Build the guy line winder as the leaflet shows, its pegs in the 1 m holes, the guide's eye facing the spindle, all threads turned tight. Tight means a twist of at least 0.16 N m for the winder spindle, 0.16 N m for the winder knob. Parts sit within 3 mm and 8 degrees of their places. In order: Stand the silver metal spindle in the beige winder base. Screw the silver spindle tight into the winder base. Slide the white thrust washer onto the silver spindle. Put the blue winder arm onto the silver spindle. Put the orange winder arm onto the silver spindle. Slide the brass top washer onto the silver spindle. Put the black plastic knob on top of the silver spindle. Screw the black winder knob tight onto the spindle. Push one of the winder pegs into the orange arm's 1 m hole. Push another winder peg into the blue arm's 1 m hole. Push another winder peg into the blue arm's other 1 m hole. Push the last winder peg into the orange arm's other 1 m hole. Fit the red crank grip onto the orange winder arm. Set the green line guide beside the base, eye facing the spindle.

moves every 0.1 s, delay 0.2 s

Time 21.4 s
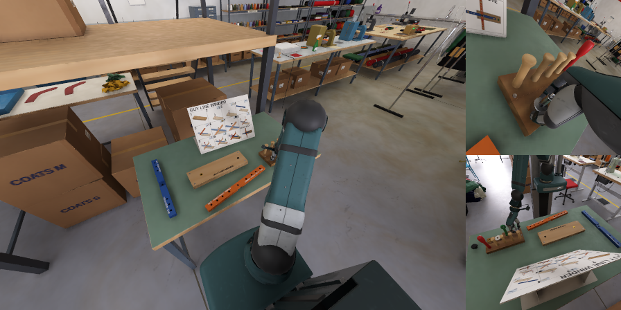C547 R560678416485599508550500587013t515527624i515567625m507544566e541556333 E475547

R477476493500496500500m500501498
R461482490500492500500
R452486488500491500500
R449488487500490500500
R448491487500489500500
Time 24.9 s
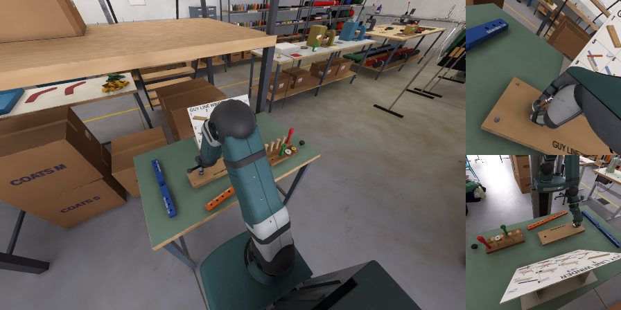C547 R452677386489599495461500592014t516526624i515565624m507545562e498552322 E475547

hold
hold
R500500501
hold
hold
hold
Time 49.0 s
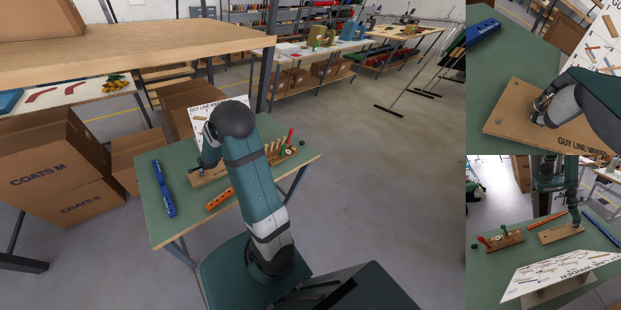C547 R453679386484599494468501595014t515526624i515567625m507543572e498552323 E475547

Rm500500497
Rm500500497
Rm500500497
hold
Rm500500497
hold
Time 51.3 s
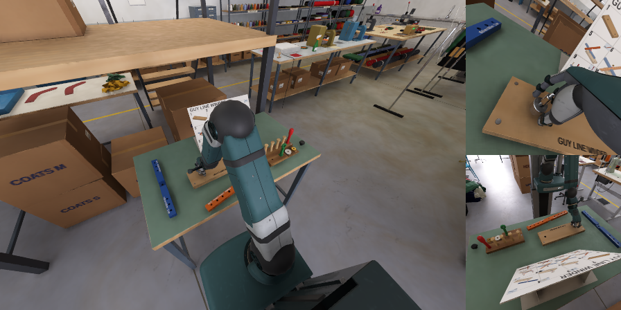C547 R453679386484599494468501595007t497531625i532562625m507544568e498552323 E475547

Rt512508499i494491497
Ri494491497m500500501
Rt512507499i494492497
Rt512508498i493492496
Rt513509497i492492496
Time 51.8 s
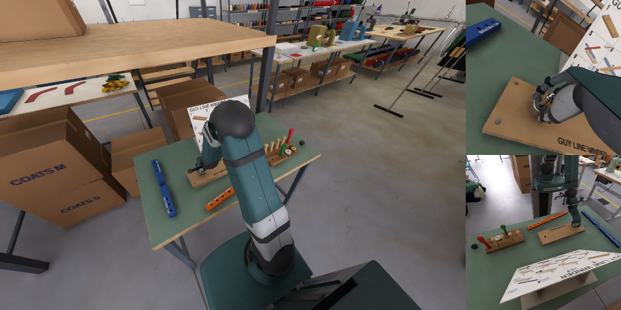C547 R453679386484599494468501595006t501532624i528561625m507544569e498552323 E475547

Rt514510497i493491496
Rt513512497i493490497m500500501
Rt512513497i495490497
hold
Rt504500499i497502500
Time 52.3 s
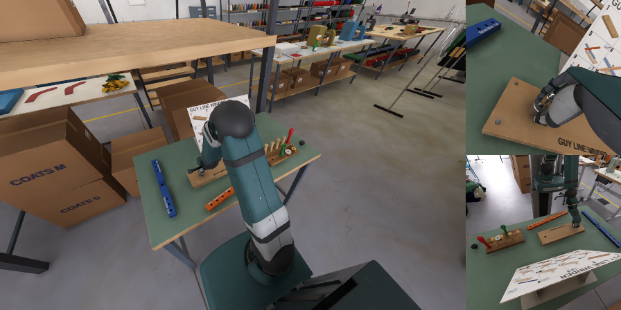C547 R452679386484599494468500595013t511526625i517565625m507544570e498552323 E475547

Rt502497499i499505500
Rt501496499i500506500
Rt496498500i505503500
Rt489501500i511499500
Rt484506500i515494500
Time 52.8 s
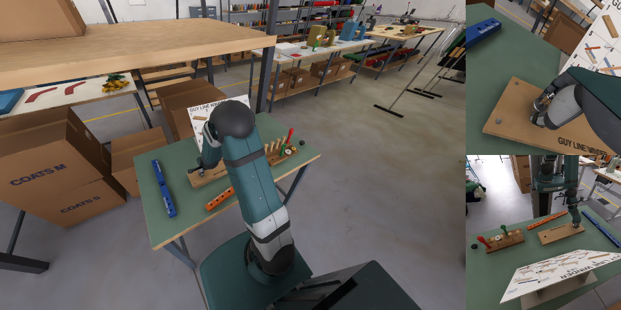C547 R453679386484599494468501595020t513523624i516571625m507544570e498552323 E475547

Rt485508500i513492500
Rt494509500i506491500
Rt504512499i498489498
Rt511514499i493487497
Rt512508500i493490497
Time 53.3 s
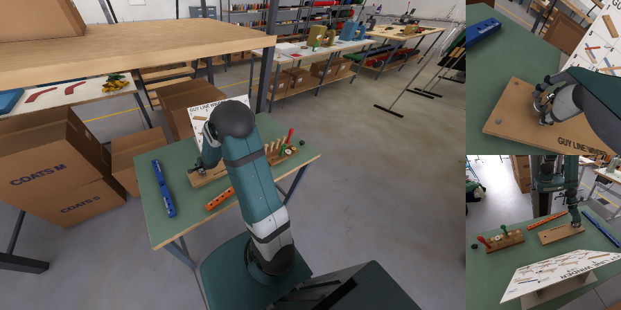C547 R453679386484599494468501595004t498533624i532560625m507544570e498552323 E475547

Rt511507500
Rt512507499i494492496
Rt512508498i493492496
Rt513509497i493492496
Rt513510497i493491496
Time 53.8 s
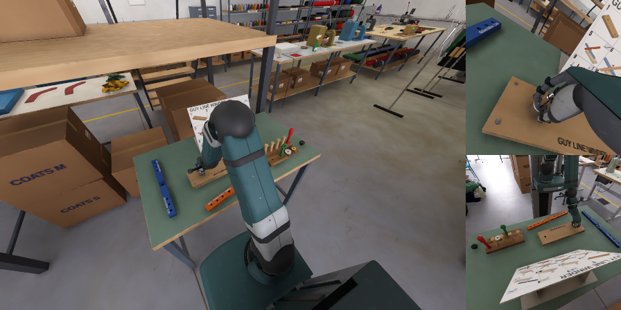C547 R453679386484599494468501595007t502531625i527562625m507544570e498552323 E475547

Rt513511497i494490497
Rt512512497i494490497
Rt511514496i495489497
Rt505500499i495502500
Rt503498499i498504500
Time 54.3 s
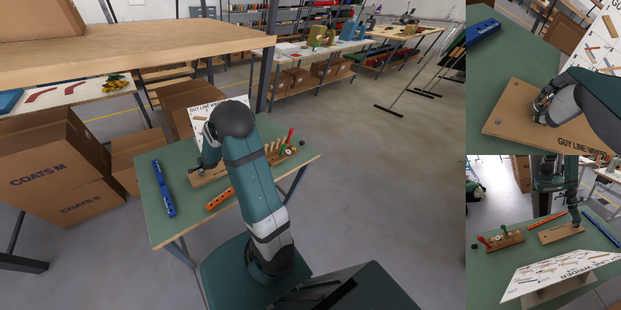C547 R453679386484599494468500595013t512526625i517565625m507544570e498552323 E475547

Rt502496499i500506500
Rt498497500i503504500
Rt492499500i509501500
Rt485504500i514496500
Rt484508500i514492500
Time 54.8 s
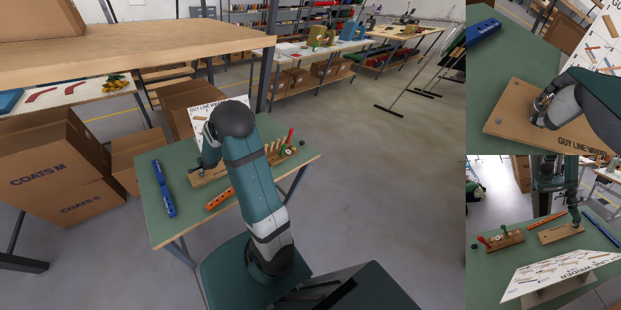C547 R453679386484599494468501595020t512522624i519571625m507544570e498552323 E475547

Rt490509500i509491499
Rt500511500i501490499
Rt508513499i494488497
Rt511513499i493487497
Rt511508499i494491497
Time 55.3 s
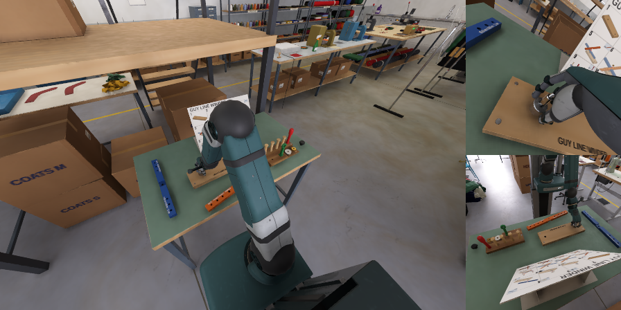C547 R453679386484599494468501595003t499534624i531560624m507544570e498552323 E475547

Rt512507499i494492497
Rt512507499i493492496
Rt513508498i493492496
Rt513509497i493492496
Rt513510497i493491496
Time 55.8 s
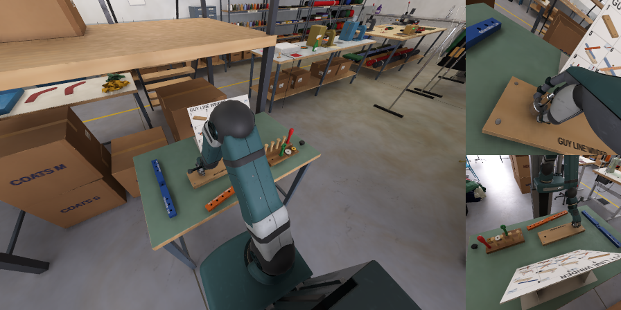C547 R453679386484599494468500595008t503530625i526562625m507544570e498552323 E475547

Rt513512497i494490497
Ri495490497
Rt510514496
Rt504499499i497503500
Rt503496499i499506500
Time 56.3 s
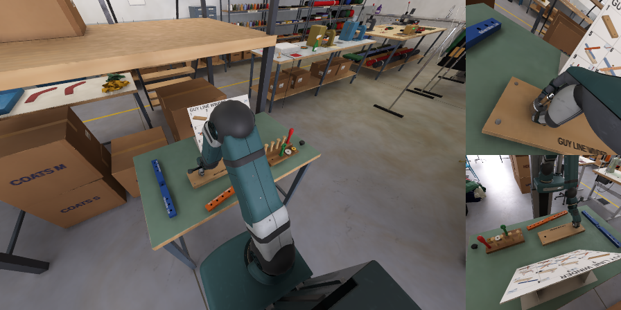C547 R453679386484599494468500595013t512526625i516565624m507544570e498552323 E475547

Rt500496499
Rt495498500i506502500
Rt487502500i512498500
Rt484507500i516493500
Rt487509500i512492500
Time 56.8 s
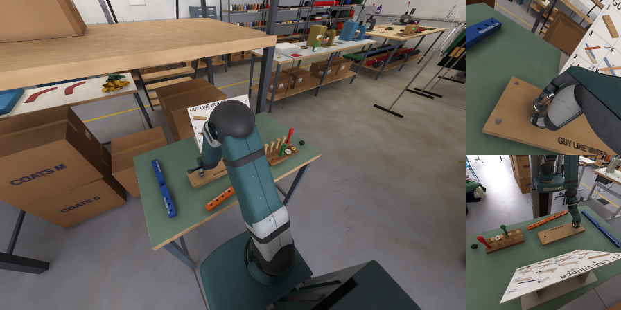C547 R453679386484599494468501595019t509523624i521570625m507544570e498552323 E475547

Rt496510500i504491499
Rt505512500i496489498
Rt510513499i492487497
Rt512508500i494491498
Ri494491497
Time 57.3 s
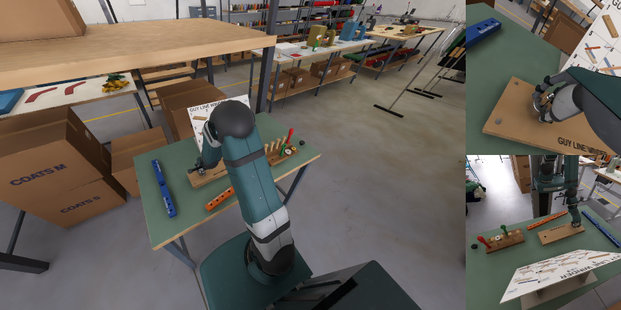C547 R453679386484599494468501595003t499534624i530560625m507544570e498552323 E475547

Rt512507499i494492497
Rt512508498i493492496
Rt513509497i493492496
Rt513510497i493491496
Rt513511496i493490496
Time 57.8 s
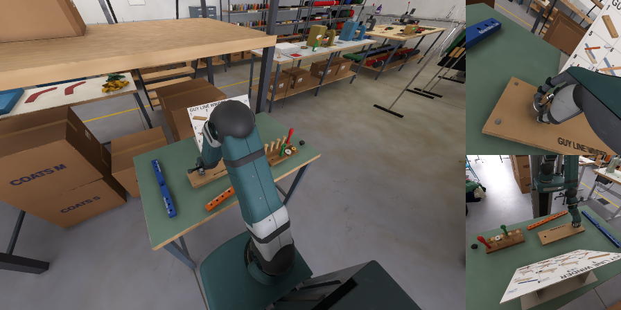C547 R453679386484599494468500595009t504529625i525563625m507544570e498552323 E475547

Rt512513496
Rt511514496i496489497
Rt504500499i497502500
Rt503497499i499505500
Rt501496500i500506500
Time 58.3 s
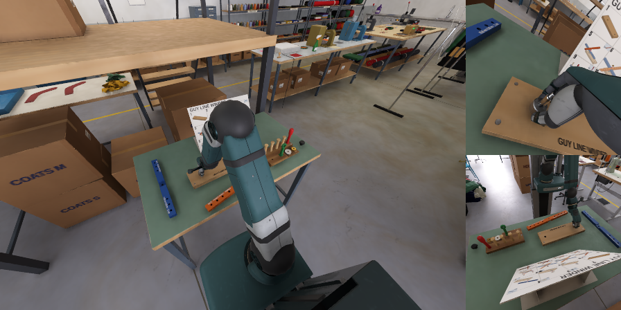C547 R453679386484599494468500595014t513526625i515566625m507544570e498552323 E475547

Rt497497500i504503500
Rt490500500i510500500
Rt485505500i515495500
Rt485508500i514492500
Rt492509500i507491500
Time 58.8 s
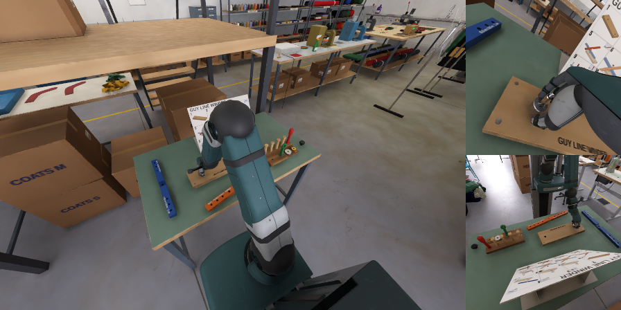C547 R453679386484599494468501595018t505524624i525569625m507544570e498552323 E475547

Rt502511500i499490499
Rt509513499i493487497
Rt510513499i493488497
Rt511508500i494491497
Rt512507499
Ri493492496
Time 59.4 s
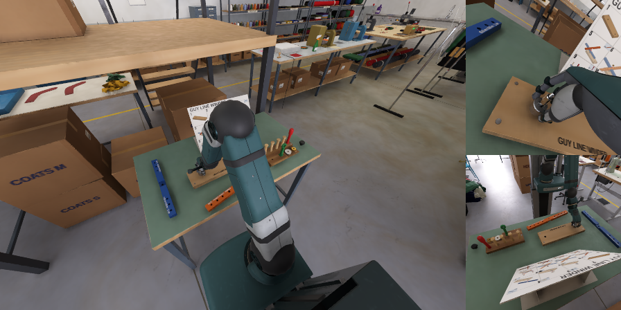C547 R453679386484599494468501595003t499534624i530560625m507544570e498552323 E475547

Rt513508498i493492496
Rt513509497i492492496
Rt513511497i493491496
Rt513512496i494490496
Rt511513496i495489497
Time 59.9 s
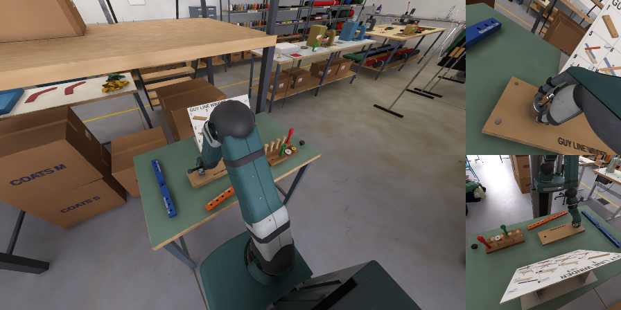C547 R453679386484599494468500595011t506528625i523564625m507544570e498552323 E475547

Ri497489497
Rt503498499i497503500
Rt501496500i499506500
Rt499496500i502505500
Rt493499500i508502500
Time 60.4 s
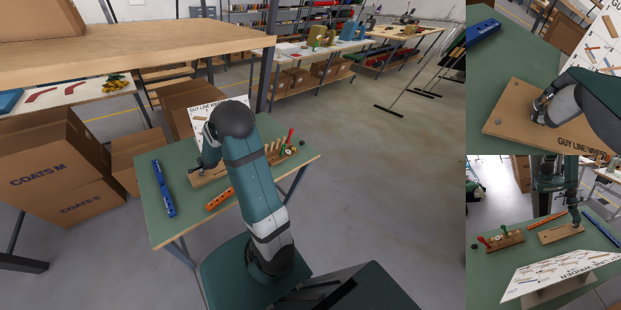C547 R453679386484599494468500595015t514525624i515567625m507544570e498552323 E475547

Rt487503500i514497500
Rt484508500i515493500
Rt489509500i510492500
Rt498510499i502491499
Rt506512499i495488498
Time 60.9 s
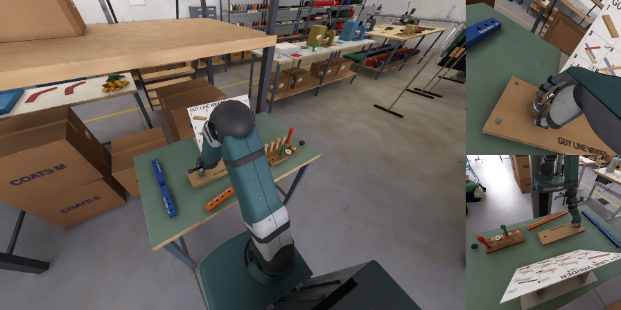C547 R453679386484599494468501595013t499527625i530566625m507544570e498552323 E475547

Rt510513499i492487497
Rt511508500i494491497
Rt511507500
R500501500t512507499i494492496
Rt512508498i493492496
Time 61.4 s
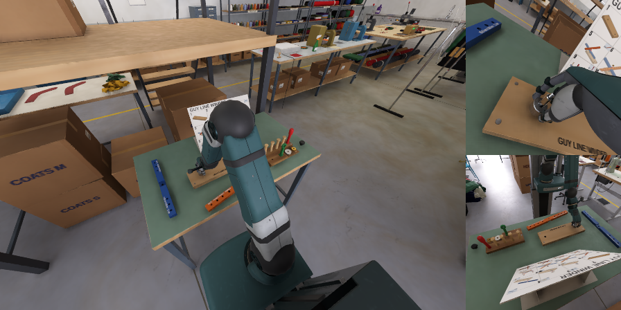C547 R453679386484599494468501595004t500533625i529560625m507544570e498552323 E475547

Rt513509497i492492496
Rt513510497i493491496
Rt513511497i494490497
Rt512513496i495490497
Rt511514496
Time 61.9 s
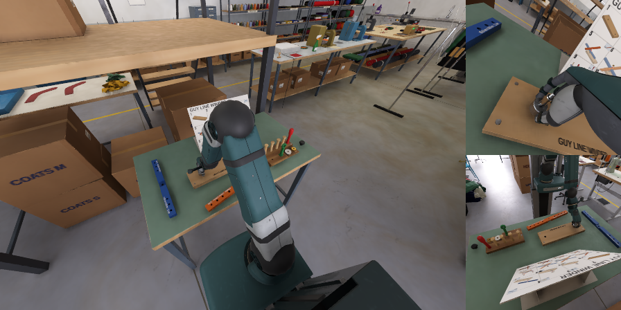C547 R452679386484599494468500595012t507528625i521564624m507544570e498552323 E475547

Rt505499499i497502500
Rt503497499i499505500
Rt501496499i500506500
Rt496498500i505503500
Rt488501500i511499500
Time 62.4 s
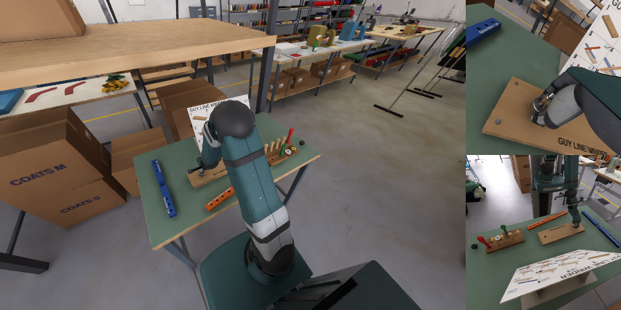C547 R453679386484599494468500595017t514524624i515569625m507544570e498552323 E475547

Rt484506500i515494500
Rt485508500i513492500
Rt494509500i506491499
Rt504512500i498489498
Rt510514499i493487497
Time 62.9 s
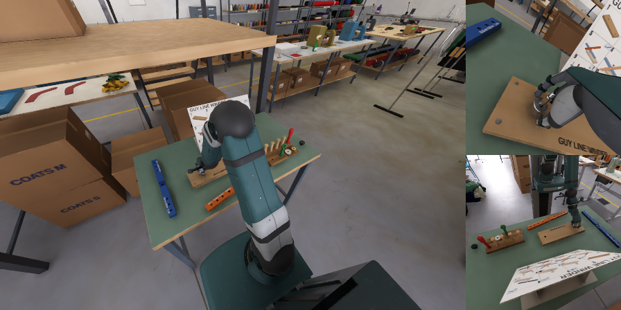C547 R453679386484599494468501595011t497528624i532564625m507544570e498552323 E475547

Rt512509500
Ri494492498
Rt512507499i494492497
Rt512508498i493492496
Rt513509497i493492496
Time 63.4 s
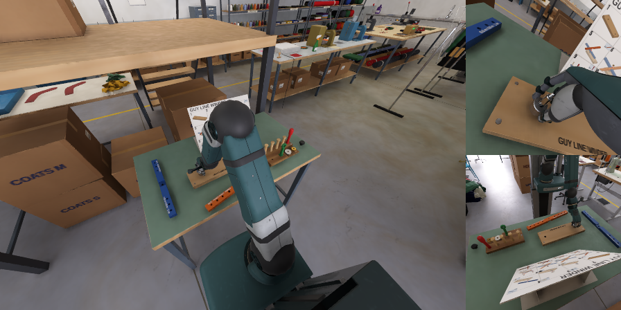C547 R453679386484599494468501595005t500532625i529560625m507544570e498552323 E475547

Rt513510497i492492496
Rt513511497i493491497
Rt513512497i494490497
Rt511514496i496489497
Rt505500499i496502500
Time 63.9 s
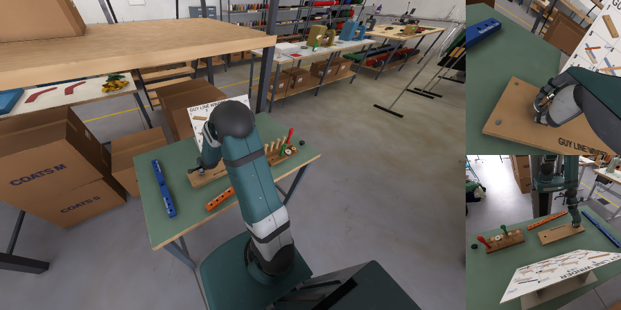C547 R452679386484599494468500595012t508527625i520564625m507544570e498552323 E475547

Rt503498499i498504500
Rt502496500i500506500
Rt499497500i503504500
Rt492500500i509501500
Rt485504500i514496500
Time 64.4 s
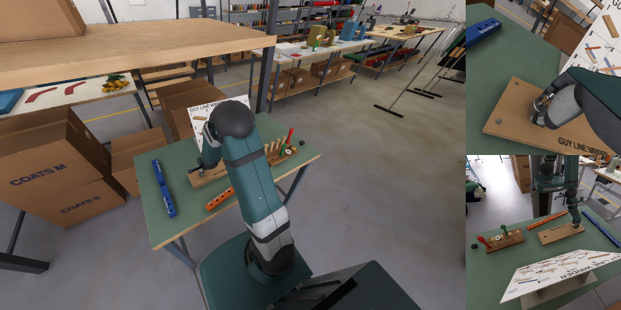C547 R453679386484599494468501595019t515523624i515570625m507544570e498552323 E475547

Rt484508500i515492500
Rt490509500i509491500
Rt500511500i501490499
Rt508513499i494488497
Rt510513498i492487496
